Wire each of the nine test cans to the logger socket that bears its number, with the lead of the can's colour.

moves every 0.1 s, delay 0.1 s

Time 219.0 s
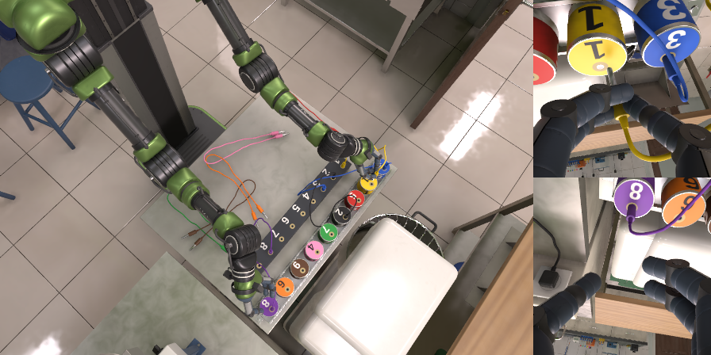C570 R499786261539585464545517588036t500473646i512526647m488526646e426762357 L595809369554578468571478567000t500509645i512501643m488487646e494765440

L496501493510513497500
L498502494507509498500
L501503495
L502504497
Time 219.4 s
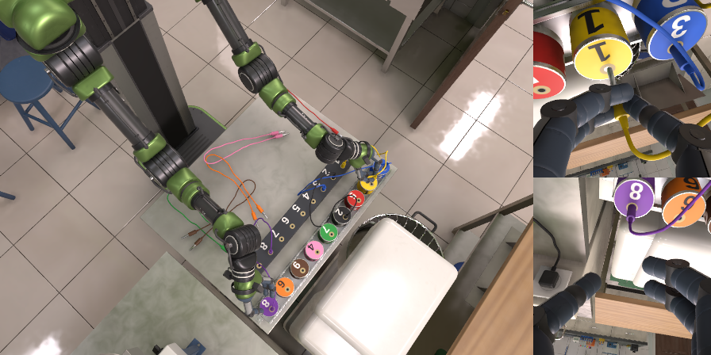C570 R499786261539585464545517588036t500473646i512526647m488526646e426762357 L594810366552579469578470555000t500509645i512501643m488487646e494765439

L502504498
L500505500
L500505501
L499505502
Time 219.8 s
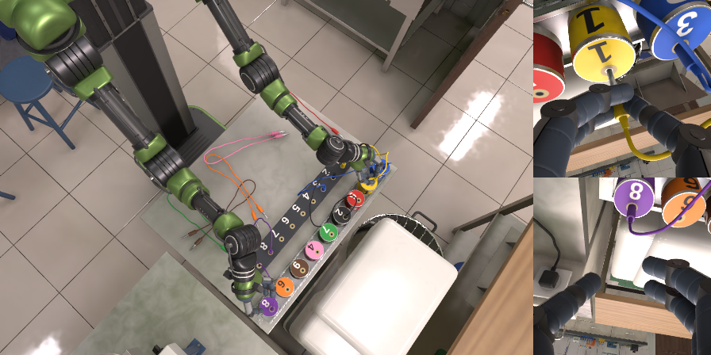C570 R499786261539585464545517588036t500473646i512526647m488526646e426762357 L595812365552580469579469554000t500509645i512501643m488487646e495763438

L499505502t500492497i500502500m500514495
L499504502
L499504502
L499505502
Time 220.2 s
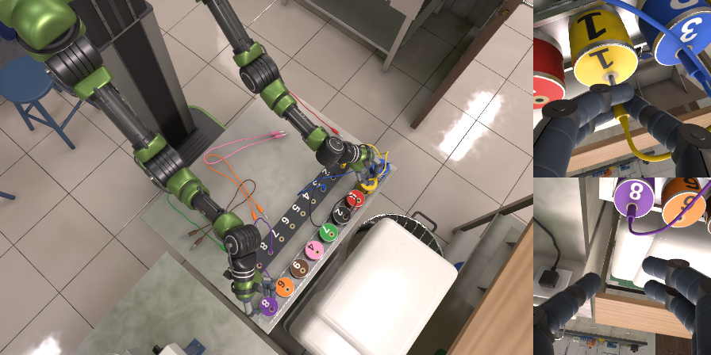C570 R499786261539585464545517588036t500473646i512526647m488526646e426762357 L595814365552579469579469554000t500509645i512501644m488488647e495763438

L499506502t500490495i500502498m500514494
L499507501t500488494i500504497m500516493
L499508502t500485492i500506496m500518492
Lt500484492i500507496m500520491
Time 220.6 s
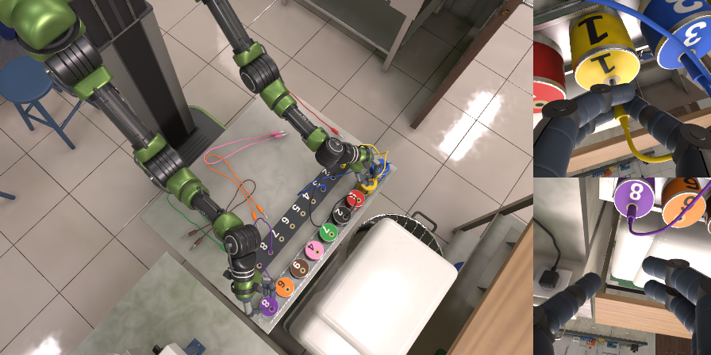C570 R499786261539585464545517588036t500473646i512526647m488526646e426762357 L595816365552579469578469554000t500509645i512502643m488488647e495762438

L499504502t500482491i500508496m500522490
Lt500480489i500510494m500523488
hold
hold
L499501502t500490496i500504498m500512496
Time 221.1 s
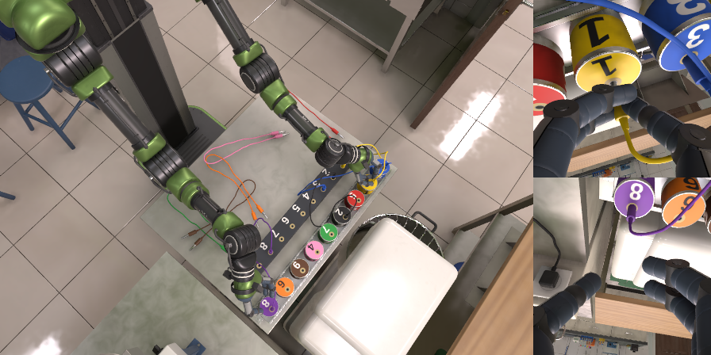C570 R499786261539585464545517588036t500473646i512526647m488526646e426762357 L595816365553579469578469554000t500508644i512503642m488488646e495762437

L499499502500500501500t500500501i500500501m500500501
L500496501499500504500t500502500i500498500m500499500
L502492500498499508500t500503500i500497500m500498500
L503488499497499510500t500503499i500496499m500497499
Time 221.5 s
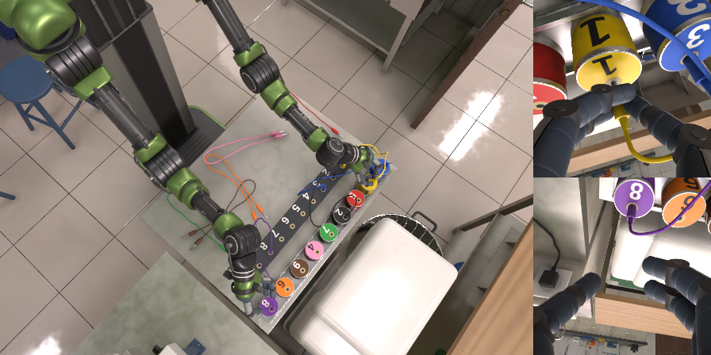C570 R499786261539585464545517588036t500473646i512526647m488526646e426762357 L595816365550580469579471554000t500510645i512502643m488486647e495762437

L503486499497498510500i500496500m500497499
L501489500498499508500m500497499
Lt500501500i500494501m500499500
Lt500502501i500490503m500502501
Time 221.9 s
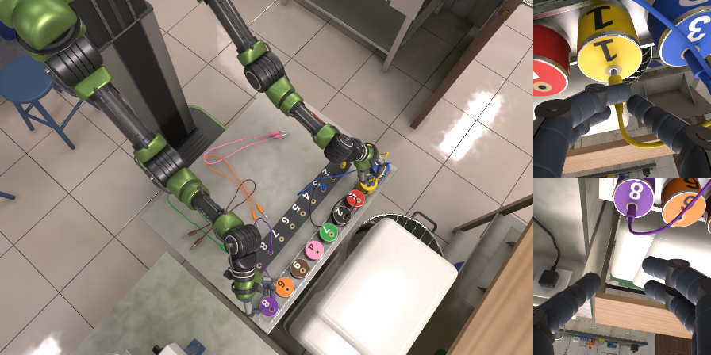C570 R499786261539585464545517588036t500473646i512526647m488526646e426762357 L596812364542584467581482556005t500513644i512498643m488483646e499758436

Lt500503501i500489503m500503500
L499499501i500491503m500502500
hold
Li500497501
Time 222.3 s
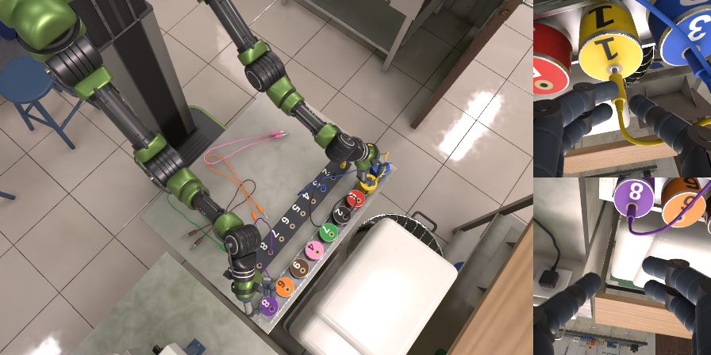C570 R499786261539585464545517588036t500473646i512526647m488526646e426762357 L596812364541585467581482556011t500515645i512488645m488485647e499758436

Lt500496501i500503501m500505500
Lt500496500
L499500502t500495500i500505500m500505500
Lt500495500i500506500m500505500
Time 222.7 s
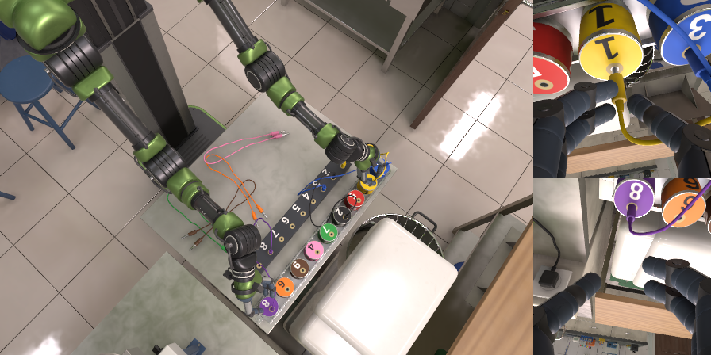C570 R499786261539585464545517588036t500473646i512526647m488526646e426762357 L596812364541585467581482556008t500513646i512488647m488487647e499757436

Lt500495500i500506500m500505500
Lt500495500i500501500m500505500
Lt500494497i500506497m500505498
Lt500493497i500507497m500506498
Lt500493497
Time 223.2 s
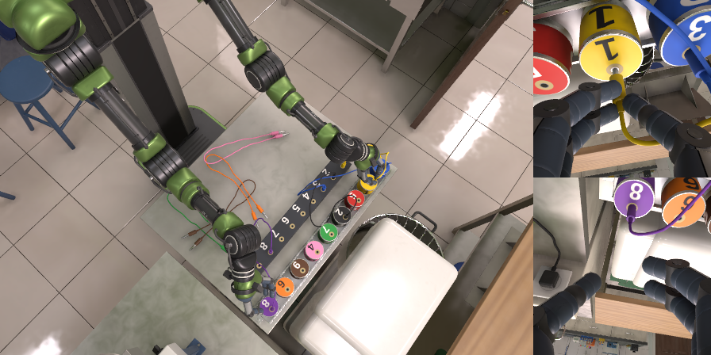C570 R499786261539585464545517588036t500473646i512526647m488526646e426762357 L596812364541585467581482556001t500509646i512491648m488491648e499757436

L499499501i500507498m500506498
L499501501t500492497i500508497m500507497
L499504501m500508497
L499508501t500491496i500509497m500508496
L499513502t500492497i500507498m500507497
L499517502t500494498i500505498m500505498
L499521502500500500500
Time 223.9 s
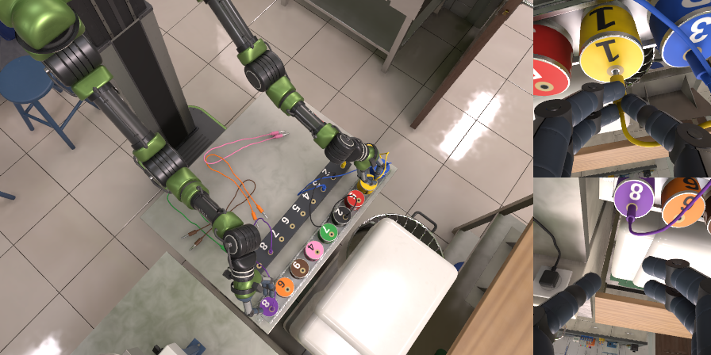C570 R499786261539585464545517588036t500473646i512526647m488526646e426762357 L596813364542585467581482556000t500508645i512494646m488492647e500757436

L499519502
L499517502
L500513502
L500506502
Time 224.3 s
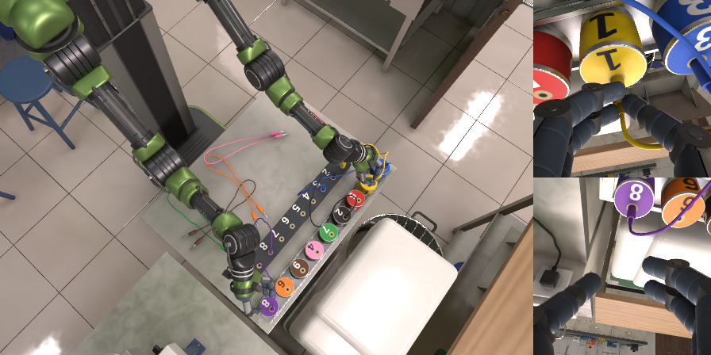C570 R498786261539585463545517588036t500473646i512526647m488526646e426762357 L595816364543584466581482556000t500508645i512494646m488492647e500756435

L501499501
L500495501
L500493501
L500493501
